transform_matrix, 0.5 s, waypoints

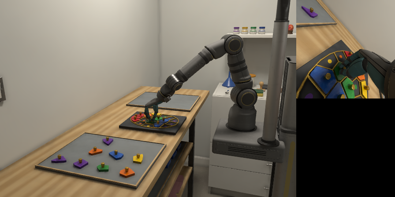R 475 175 40, 2 3 -100, 100 3 2, 2, tips 12 30 105, 20 43 105, 4 48 105. Base. Camera 29 1360 512, 35 -90 -28, -93 -36 -2
matrix: -0.035 0.999 0.023 0.475 0.999 0.035 0.032 0.175 0.031 0.024 -0.999 0.040; gripper: 0.002; thumb: 0.012 0.030 0.105; index: 0.020 0.043 0.105; middle: 0.004 0.048 0.105
base: 0.000 0.000 0.000

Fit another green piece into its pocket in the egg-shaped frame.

matrix: -0.036 0.999 0.022 0.476 0.999 0.035 0.031 0.175 0.030 0.023 -0.999 0.042; gripper: 0.008; thumb: 0.012 0.027 0.105; index: 0.020 0.046 0.106; middle: 0.004 0.051 0.105
